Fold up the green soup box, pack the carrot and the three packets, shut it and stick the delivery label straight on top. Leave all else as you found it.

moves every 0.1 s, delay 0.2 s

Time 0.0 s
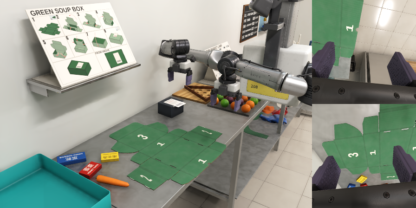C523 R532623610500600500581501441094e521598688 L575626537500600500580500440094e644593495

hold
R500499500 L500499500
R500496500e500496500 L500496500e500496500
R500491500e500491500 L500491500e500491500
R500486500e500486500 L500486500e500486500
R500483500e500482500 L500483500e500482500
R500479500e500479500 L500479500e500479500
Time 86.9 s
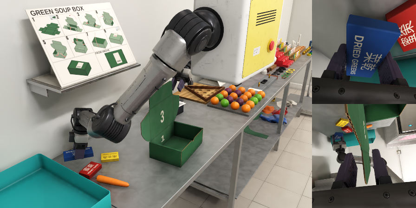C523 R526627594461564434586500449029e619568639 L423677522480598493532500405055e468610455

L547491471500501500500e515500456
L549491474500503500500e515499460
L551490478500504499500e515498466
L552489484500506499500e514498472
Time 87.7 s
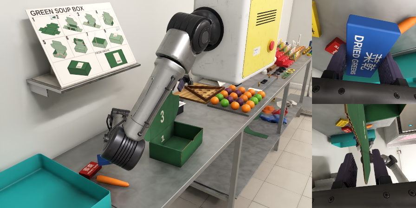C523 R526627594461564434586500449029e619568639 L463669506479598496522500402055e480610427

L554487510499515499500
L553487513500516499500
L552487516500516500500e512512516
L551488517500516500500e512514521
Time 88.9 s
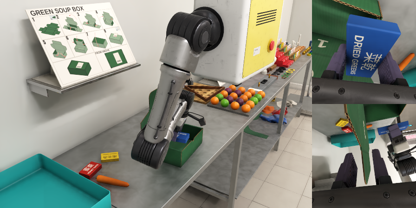C523 R526627594461564434586500449029e619568639 L524657534481598508459500409055e499626459

L511512554500505499500e513499548
L508513554501503500500e512497547
L506512547501503500500
L503507527
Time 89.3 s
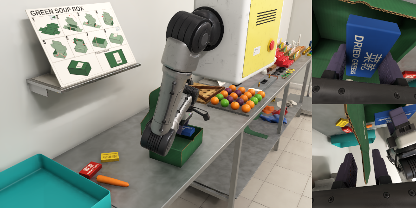C523 R526627594461564434586500449029e619568639 L530662556482598510451499413055e505626480

L500502508
hold
hold
hold
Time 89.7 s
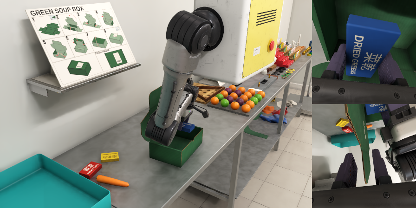C523 R526627594461564434586500449029e619568639 L531664566482598510449500414055e507625486

L501521500
L501542501
L502551501
L501548501e507500503
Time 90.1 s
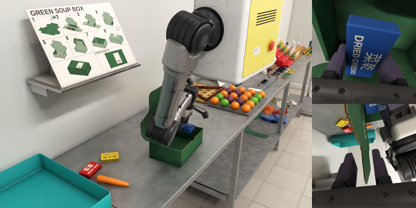C523 R526627594461564434586500449029e619568639 L531670566482598510449500414055e508626486

L500535501
L500519500500500500511
L501507500
hold
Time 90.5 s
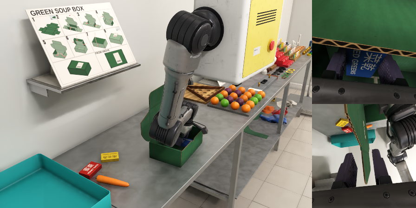C523 R526627594461564434586500449029e619568639 L531687567482598510449500414055e511626487

L499500500
hold
hold
hold
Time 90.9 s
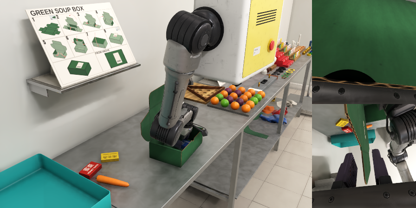C523 R526627594461564434586500449029e619568639 L531688567482598510449500414066e511626487

L500478500
L500455499
L498446496500501500500e486499495
L494451489499503500503
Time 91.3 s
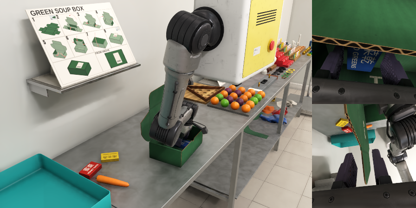C523 R526627594461564434586500449029e619568639 L531679566482598511449500414066e509626486

L485466474499508500500
L478483460498513499504
L474494452497515499500
L473496451497515500505e462491456
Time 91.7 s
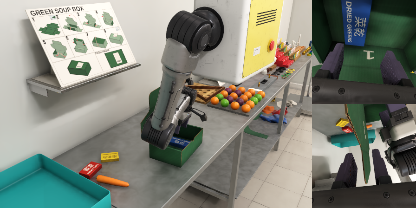C523 R526627594461564434586500449029e619568639 L526664556484598511440499420066e500625477

L474496452498515500500e461486456
L473496452497516499500
L471497453497516499500
L469498456497517499504
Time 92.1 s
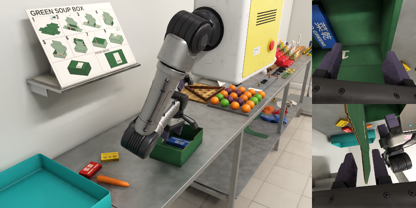C523 R526627594461564434586500449029e619568639 L514662533488599511421497438071e484620458

L464500460497518499500
L459502465497519499500
L454504471497519499500e465464472
L451505478497519499500e467464479
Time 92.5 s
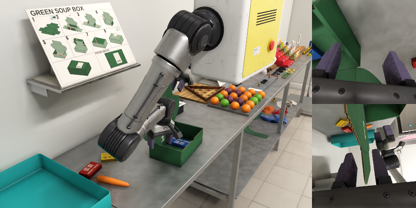C523 R526627594461564434586500449029e619568639 L500662518492599510409496458075e470608440

L448507486497519499500
L448508492497520499503
L447510498497519500500
L446511502497518500500
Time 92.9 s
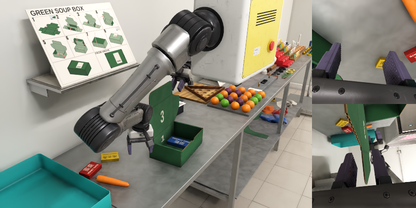C523 R526627594461564434586500449029e619568639 L476666511496600507401497490075e458594433

L447511504497518499500
L447510504497519499500
L447510504498519499500
L447511505498518499500
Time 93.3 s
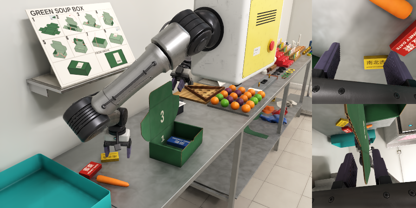C523 R526627594461564434586500449029e619568639 L456670512498600504401498513078e452588437

L447511505497518500500
L450510505497517500500
L469506502499511500500
L489502500
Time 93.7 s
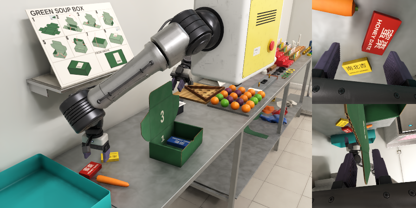C523 R526627594461564434586500449029e619568639 L434674514500600500407500538078e448587445

hold
hold
L501512500500500500497
L502525500
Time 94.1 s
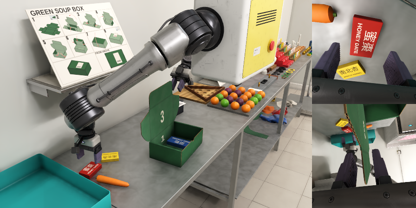C523 R526627594461564434586500449029e619568639 L431675514500600500409500541078e448586446

L503531500
L501528500
L500522499500500501497e505508511
L500514500
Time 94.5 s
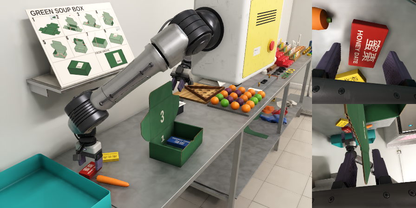C523 R526627594461564434586500449029e619568639 L432686514501600500409500541075e451592450

L499506501500500500497
L500502500
hold
L500500500500500500497
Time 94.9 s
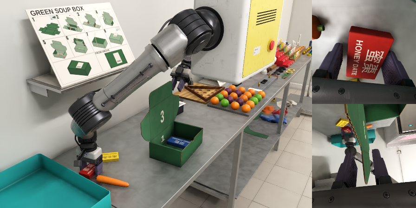C523 R526627594461564434586500449029e619568639 L431690514500600500409500541069e452593453

L500500500
L500500500500500500497
hold
L500500500500500500497
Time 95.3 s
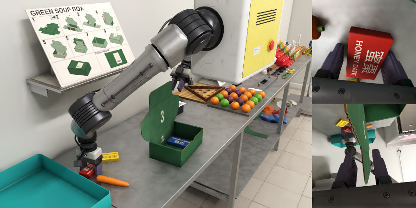C523 R526627594461564434586500449029e619568639 L432690514500600500409500541063e452593453

hold
L500500500500500500497
hold
L500500500500500500497
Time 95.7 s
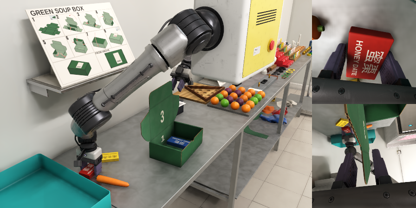C523 R526627594461564434586500449029e619568639 L431690514500600500409500541057e452593452

hold
L500500500500500500497
hold
L500500500500500500497
L500500500500500500497
L500500500500500500497
hold
L500500500500500500497
L502496500
L508480498500498500500
L515464495500496500500
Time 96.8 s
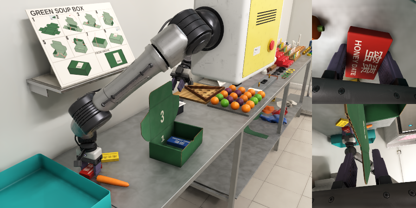C523 R526627594461564434586500449029e619568639 L432690514500600500409500541054e452593452

L527462490500493500500
L539469487500490500500
L546475486500489500500
L547476485500488500500
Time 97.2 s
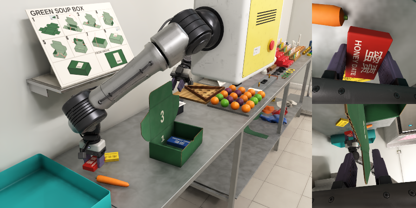C523 R525627594461564434586500449029e619568639 L440677511500600500406500534054e450587440

L546476486500488500500
L547477486500488499500
L548479489500487499500
L549480493499485499500
